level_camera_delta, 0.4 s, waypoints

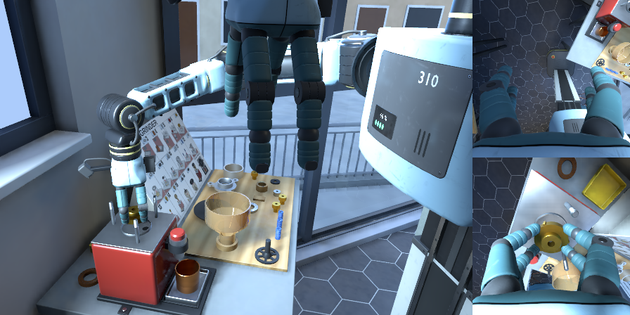R -209 414 612, 1 100 1, -32 0 95, 31, tips 19 -22 130, 19 25 130, -19 24 130, -19 -26 131. L 28 99 292, 0 100 0, -17 0 99, 112, tips 19 66 131, 19 -66 131, -19 -66 131, -19 66 131. Base. Camera 605, 1 42 91, 100 -3 0

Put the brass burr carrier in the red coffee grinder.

R501506499500500500485t499517494i501468486m501468485r501535484 L500500500500500500500 B500500500
